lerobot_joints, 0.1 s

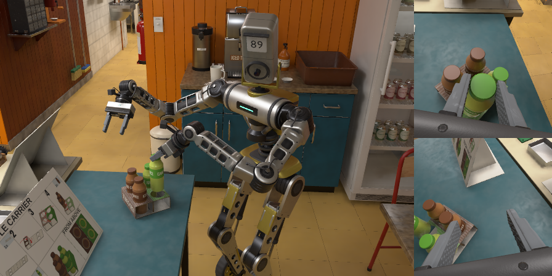R joints 39 49 -3 98 -106 85 -18, 542 -332 1071, 63 43 -64, 57 -82 0, 65. L joints 66 17 -59 99 -116 65 6, 490 -98 1034, 32 -69 -65, -90 -43 0, 35. Torso joints 409. Base. Camera 1194 1021 1744, -58 -68 -44, -76 65 1
{"right_j1.pos": 38.9, "right_j2.pos": 48.9, "right_j3.pos": -2.7, "right_j4.pos": 97.9, "right_j5.pos": -106.2, "right_j6.pos": 84.5, "right_j7.pos": -17.8, "right_grip.pos": 59, "left_j1.pos": 66.2, "left_j2.pos": 16.5, "left_j3.pos": -59.5, "left_j4.pos": 98.6, "left_j5.pos": -116.4, "left_j6.pos": 65.4, "left_j7.pos": 6.4, "left_grip.pos": 32, "t1.pos": 409.1, "forward.pos": 0.0, "left.pos": 0.0, "turn_left.pos": 0.0}

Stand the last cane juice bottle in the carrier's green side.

{"right_j1.pos": 38.7, "right_j2.pos": 48.9, "right_j3.pos": -2.5, "right_j4.pos": 98.0, "right_j5.pos": -106.1, "right_j6.pos": 84.5, "right_j7.pos": -17.8, "right_grip.pos": 59, "left_j1.pos": 64.6, "left_j2.pos": 16.4, "left_j3.pos": -60.4, "left_j4.pos": 98.7, "left_j5.pos": -117.9, "left_j6.pos": 63.7, "left_j7.pos": 5.9, "left_grip.pos": 0, "t1.pos": 409.3, "forward.pos": -0.1, "left.pos": 0.0, "turn_left.pos": 0.0}
